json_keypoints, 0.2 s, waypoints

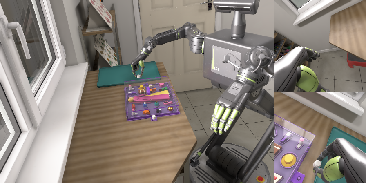R 268 -526 65, 13 22 -97, 87 -49 1, 6, tips 15 32 124, 15 61 125, 7 45 62, -10 42 56, -22 42 51. L 453 288 242, 0 0 -100, -100 0 0, 96, tips 15 12 123, 21 -106 124, 4 -106 125, -13 -107 122, -28 -104 102. Base. Camera 1033 702 762, -45 -75 -49, -82 56 -11
{"right": {"points": [252.2, -553.0, 181.2, 256.2, -520.0, 65.2, 279.2, -532.8, 65.3], "thumb": [15.4, 31.5, 124.1], "index": [15.5, 60.8, 125.0], "middle": [6.8, 44.9, 62.4], "ring": [-9.9, 42.3, 56.1], "little": [-22.2, 41.7, 50.7]}, "left": {"points": [452.6, 287.5, 362.3, 394.6, 287.6, 242.3, 510.6, 287.6, 242.3], "thumb": [15.1, 12.0, 123.1], "index": [21.1, -105.7, 124.2], "middle": [4.0, -106.2, 125.3], "ring": [-12.5, -106.9, 121.5], "little": [-28.1, -104.4, 102.2]}, "base": [0.0, 0.0, 0.000]}

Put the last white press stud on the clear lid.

{"right": {"points": [239.9, -522.6, 172.5, 240.1, -489.3, 56.8, 259.0, -495.6, 56.7], "thumb": [15.6, 41.3, 121.6], "index": [16.6, 51.2, 122.0], "middle": [6.8, 44.9, 62.3], "ring": [-10.0, 42.5, 56.0], "little": [-21.8, 41.7, 50.6]}, "left": {"points": [452.8, 287.4, 362.2, 394.5, 287.6, 242.4, 510.5, 287.5, 242.1]}, "base": [-0.1, -0.1, 0.000]}
